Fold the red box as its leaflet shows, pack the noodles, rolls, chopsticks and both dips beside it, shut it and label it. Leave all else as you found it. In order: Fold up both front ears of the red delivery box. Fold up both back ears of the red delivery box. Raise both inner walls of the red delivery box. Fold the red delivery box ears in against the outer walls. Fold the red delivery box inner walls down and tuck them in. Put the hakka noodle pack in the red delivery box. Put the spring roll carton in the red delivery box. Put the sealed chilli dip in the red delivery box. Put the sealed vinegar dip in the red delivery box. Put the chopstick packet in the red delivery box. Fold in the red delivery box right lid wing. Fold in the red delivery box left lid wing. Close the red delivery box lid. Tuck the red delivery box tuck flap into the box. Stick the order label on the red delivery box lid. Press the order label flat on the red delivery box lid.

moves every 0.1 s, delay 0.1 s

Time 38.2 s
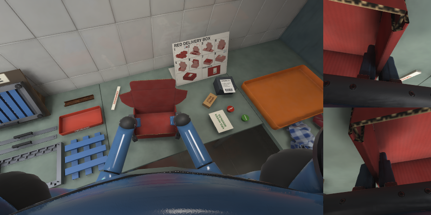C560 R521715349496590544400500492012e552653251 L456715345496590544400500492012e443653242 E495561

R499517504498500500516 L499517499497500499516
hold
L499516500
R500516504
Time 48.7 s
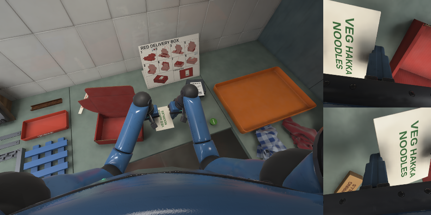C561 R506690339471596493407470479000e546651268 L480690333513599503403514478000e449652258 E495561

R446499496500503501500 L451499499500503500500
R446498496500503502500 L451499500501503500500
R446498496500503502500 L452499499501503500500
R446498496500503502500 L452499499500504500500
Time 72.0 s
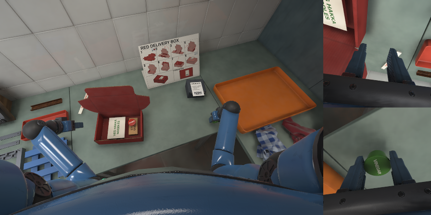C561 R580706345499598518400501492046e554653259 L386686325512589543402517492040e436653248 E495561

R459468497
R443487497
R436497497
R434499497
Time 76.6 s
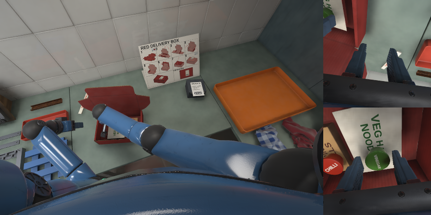C561 R429705336499599517400500492055e494624286 L386686325512589544402518492040e437653248 E495561

R500474493
R502465492500500500485
R519472494501500501500
R541487499503500502500
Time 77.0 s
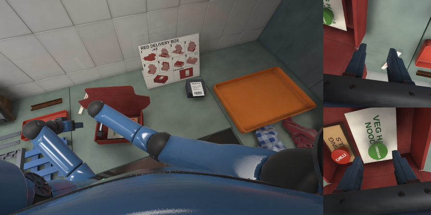C561 R435692333497598519400499492052e502632281 L386686325513589544402518492040e437653248 E495561

R555496502504500502500
R559497503504501502500
R560497503503501502500
R560497503503500502500
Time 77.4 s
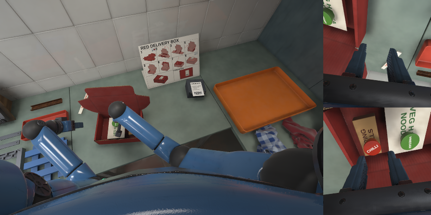C561 R456691334494597523400495492040e522646272 L386686325512589544402518492040e436653248 E495561

R559497504504500502500
R559497503504501502500
R560497503504501502500
R560497503504500503500
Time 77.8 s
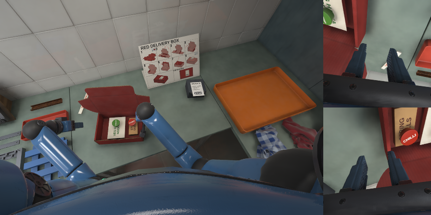C561 R486689336489595529401491492040e541652262 L386686325513589544402518492040e437653248 E495561

R560497503504500503500
R560497503504501502500
R559497503504501502500
R559497503504501502500
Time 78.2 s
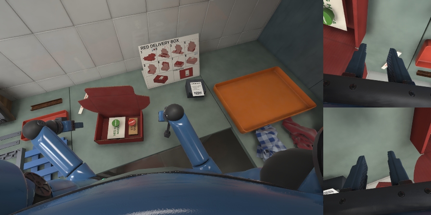C561 R509688337485593534401487492040e552653248 L386686325512589544402518492040e436653248 E495561

R559497503504501502500
R559497503504501502500
R552497503504501502500
R539498503503500501500
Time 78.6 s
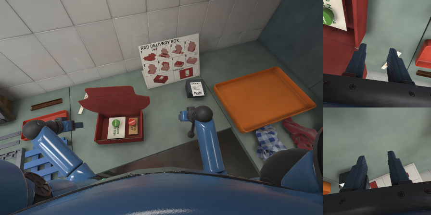C561 R534686338481590539402483492040e552652238 L386686325512589544402518492040e437653248 E495561

R524499502502500500500
hold
hold
R500500500
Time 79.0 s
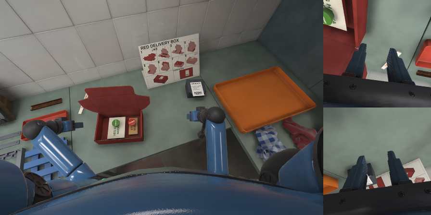C561 R540686339481589541402483491040e551652237 L386686325512589543402518492040e437653248 E495561

hold
B500503500
B500510500
B499520500
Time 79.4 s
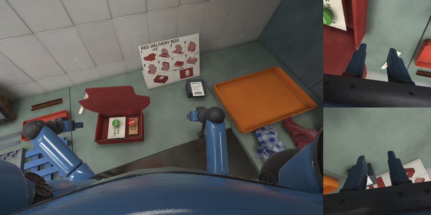C561 R539686339481589541402483492040e550652237 L385685325512589543402517492040e435653248 E495561

B499529500
B499537500
B498544500
B498548500
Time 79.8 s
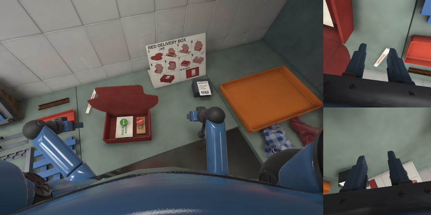C561 R540686339481589541402483492040e551652237 L386686325512589543402517492040e436653248 E495561

B498550501
B498549501
B498547500
B499543500
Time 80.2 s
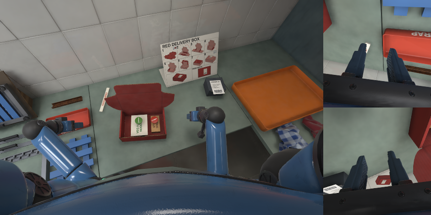C561 R540686339481589541402483492040e552652237 L386686325512589544402518492040e437653248 E495561

B499537500
B499529500
B499520500
B500510500
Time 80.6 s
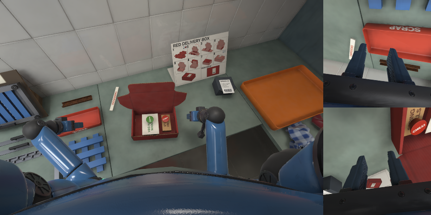C561 R541686339481589541402483492040e553652237 L387686325513589544402518492040e438653248 E495561

hold
hold
hold
hold
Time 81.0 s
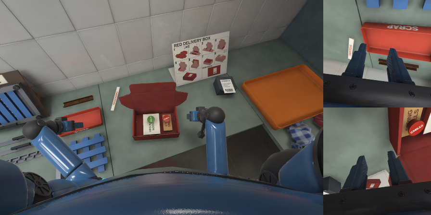C561 R539686339481589541402483492040e550652237 L385685325512589543402517492040e436653248 E495561

hold
hold
hold
hold
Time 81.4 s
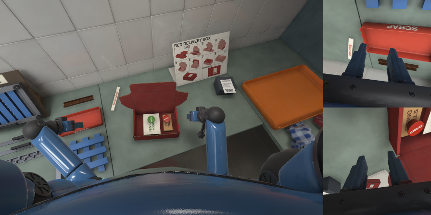C561 R540686339481589541402483492040e552652237 L386686325512589544402518492040e437653248 E495561

L503500504500500501512
L511503522499501502500
L520506542498503504500
L525508551497504505500
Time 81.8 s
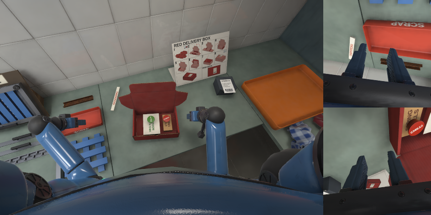C561 R540686339481589541402483492040e551652238 L390687335510590542401514494047e435652252 E495561

L526508553497504505500
L526507553498503505500
L526507552498503504500
L526507551498504504500
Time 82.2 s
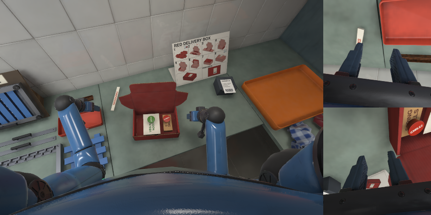C561 R540686339481589541402483492040e551652237 L402691358506593537400507499052e433650265 E495561

L526508551498504505500
L525515549499503504500
L523521545499502503500
L517524532
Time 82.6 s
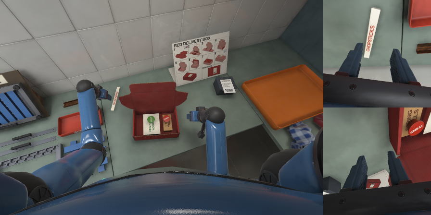C561 R540686339481589541402483492040e551652237 L414699381502594534400500504052e433643282 E495561

L511522518
L505513507
hold
hold
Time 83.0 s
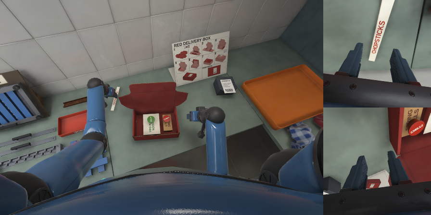C561 R540686339481589541402483492040e551652237 L416704384501594534400500504052e433640287 E495561

hold
hold
L500501501
L500508503500500501500
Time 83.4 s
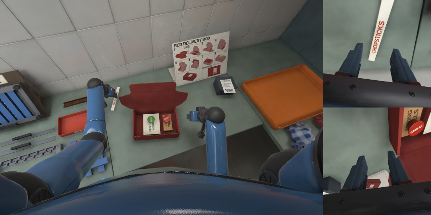C561 R540686339481589541402483492040e551652237 L416704384502594534400500504052e433641287 E495561

L500520506
L500529508500501500500
L500532508
L500528505
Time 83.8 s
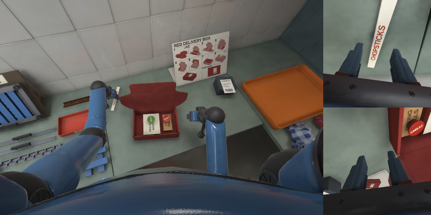C561 R540686339481589541402483492040e551652237 L416716387501594534400500504052e432636293 E495561

L500521502
L500513500
hold
hold
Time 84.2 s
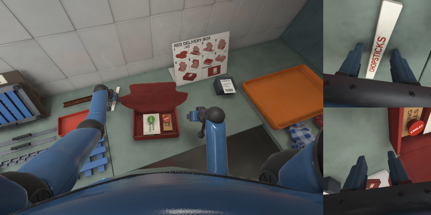C561 R540686339481589541402483492040e551652237 L416722388501594534400500505052e431633297 E495561

hold
L500501499500500501464
hold
hold
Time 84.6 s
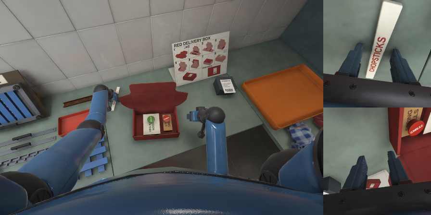C561 R540686339481589541402483492040e551652237 L416722388501594534400499504052e431633297 E495561

hold
hold
L499501500500500500500
hold
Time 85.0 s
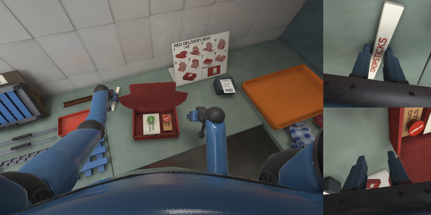C561 R540686339481589541402483492040e551652237 L416722388501594534400499504021e431633297 E495561

hold
hold
hold
hold
L500480500
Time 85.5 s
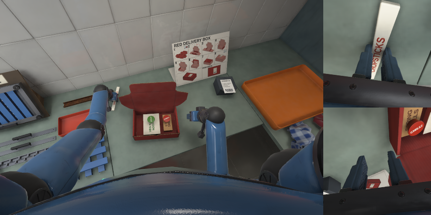C561 R540686339481589541402483492040e551652237 L416722388501594534400500504021e431633297 E495561

L500458500
L501449495
L502450484
L503458471
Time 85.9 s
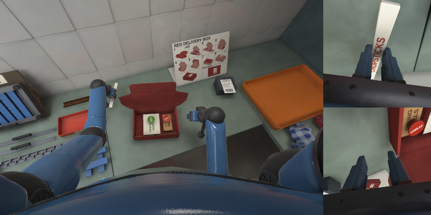C561 R540686339481589541402483492040e551652237 L416705386501594534400499504021e433641287 E495561

L504476453
L505492439
L505499434
L505500434
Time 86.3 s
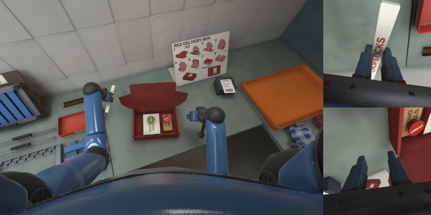C561 R540686339481589541402483492040e551652237 L418696364501594535400499504021e438650263 E495561

L505500434
L506500434500501500500
L509500435499503500500
L518500443499509500500
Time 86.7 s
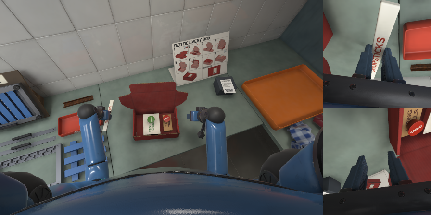C561 R540686339481589541402483492040e551652237 L420696335501594535400499506021e445653237 E495561

L539500465500523500500
L556500486500535500500
L564500501499541500500
L566501508499543499500
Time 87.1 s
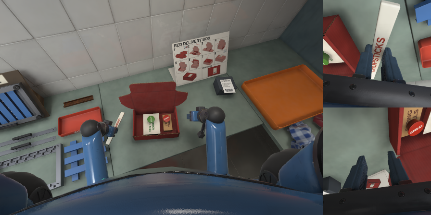C561 R540686339481589541402483492040e551652238 L439696323513594531410498543021e446652228 E495561

L567500510499543499500
L566500509500543499500
L566500508500544499500
L561507508499540499500
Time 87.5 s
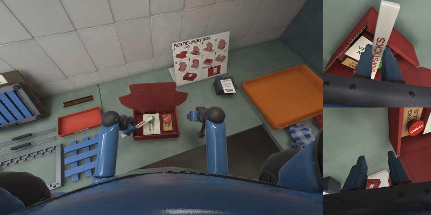C561 R540686339481589541402483492040e551652237 L468697326529594516455499589021e444653240 E495561

L546527506499529499500
L528539504500518499500
L512530502
L503515500501502499500
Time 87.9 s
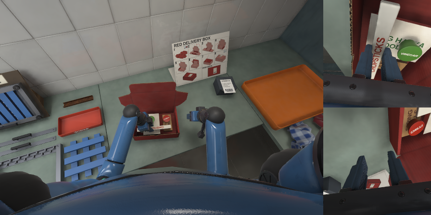C561 R540686339481589541402483492040e551652237 L484709328533594502491501600021e445653249 E495561

L500509499
L500508500
hold
hold
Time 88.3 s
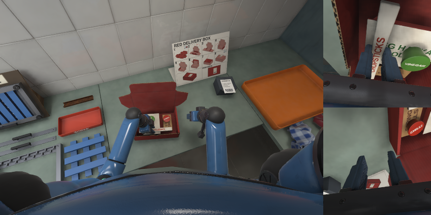C561 R540686339481589541402483492040e551652237 L485713329534594503492500600021e446653250 E495561

L500500501
hold
hold
hold
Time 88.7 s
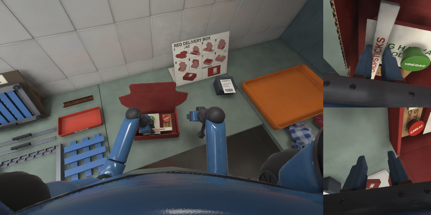C561 R540686339481589541402483492040e551652237 L485712329534594503492500600021e446653250 E495561

hold
L500500500
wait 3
R504486502504487505505 L500500500500500500510
R508472504508475510500 L500500500500500500509
R508473511511471509500
R505481518514471507500 L500497500
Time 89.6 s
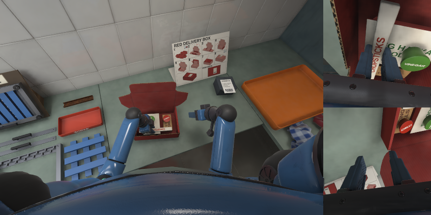C561 R542677341459582541411476461045e549653243 L485712329534594503492500600021e446653250 E495561

R501488524516471506500 L500482500
R499491528517472504500 L500466500
R499493529518473504500 L501458500
R497495528518473504500 L500457500500498500470
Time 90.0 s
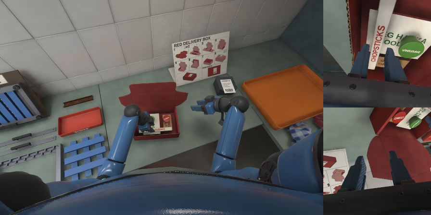C561 R542672354433565536443487419045e554653258 L485697329534594503491499600023e446653250 E495561

R488502529516476503500 L495461502502487498500
R478510529514480503500 L490467504503475496500
R473515521508488502500 L487471504504469495500
R475516511503497500460 L487471503505468495500
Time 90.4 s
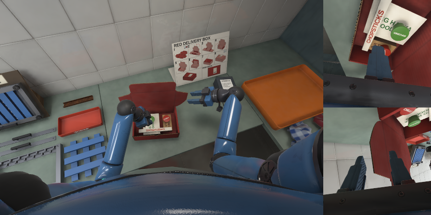C561 R534676364423557528466499406045e557651271 L481684330534592518461496592000e444653244 E495561

R483510499501500499460 L487471503505468495500
R491504490500501500460 L488470503505468495500
R495501487500501500460 L489470503505468495500
R496500487 L489471504504469495500
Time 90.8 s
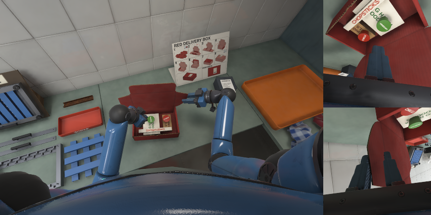C561 R529679362423557529465500406012e555651268 L476671332526587541421495562000e443653237 E495561

R497500492 L488471505504469495500
R499501499 L488471507505469496500
L491466518506473496500
L497462531506478496500
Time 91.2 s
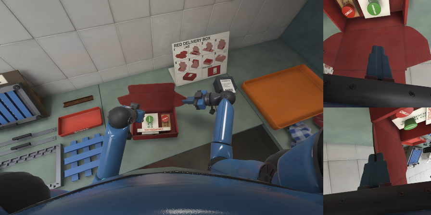C561 R528679360423557528465500406002e555652266 L471657336510582556402498521000e443653240 E495561

L503462543506487497500
L508464550506496499500
L510469555506500500500
L510478554506501500500
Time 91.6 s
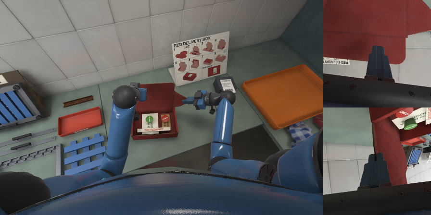C561 R528679360423557528466500406002e555652266 L473642357505577564400499509000e451650264 E495561

L506496542
L503512527
L501512513
hold
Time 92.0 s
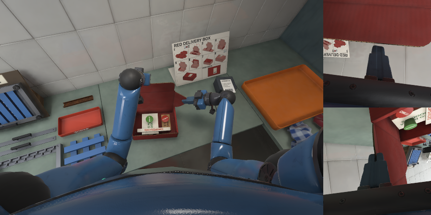C561 R528679360422557528466500406002e555652266 L475643371506575566400499509000e453648271 E495561

hold
L500501499
hold
hold
hold
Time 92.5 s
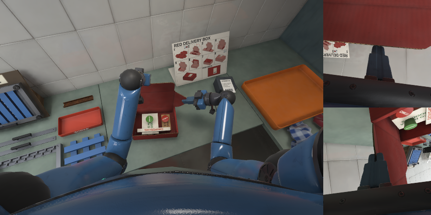C561 R528679360423557528466500406002e555652266 L475643371506575566400499510000e453648271 E495561

L499500499
hold
hold
hold
L500506489
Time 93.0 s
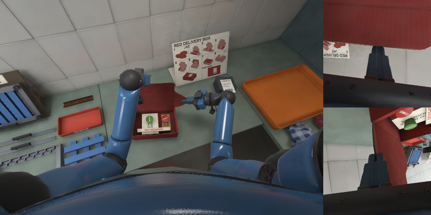C561 R528679360423557528466500406002e555652266 L475643370506575566400499510000e453648271 E495561

L500511477
L500512471
L501516469500500500500
L499520471
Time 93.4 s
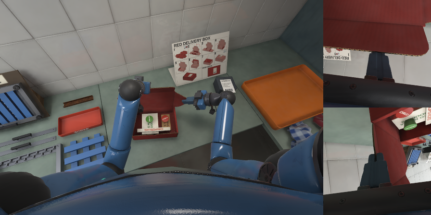C561 R528679360422556529466501406002e555652266 L476648359506574567400499510000e450651259 E495561

L497522476
L497523481
L498525485499500500500
L500527491
